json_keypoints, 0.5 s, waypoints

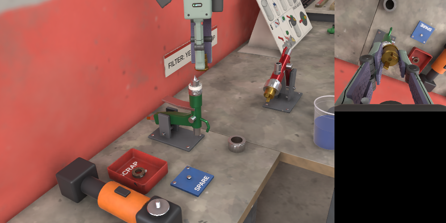R 764 118 236, -1 1 -100, -68 73 1, 25. Camera 263 567 498, 71 -49 -50, -61 -79 -8
{"arm": {"points": [764.8, 117.6, 356.1, 779.2, 102.0, 235.9, 748.8, 134.9, 236.3]}}

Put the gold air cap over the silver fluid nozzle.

{"arm": {"points": [781.8, 122.9, 330.3, 797.3, 111.2, 210.2, 766.0, 136.0, 210.3]}}
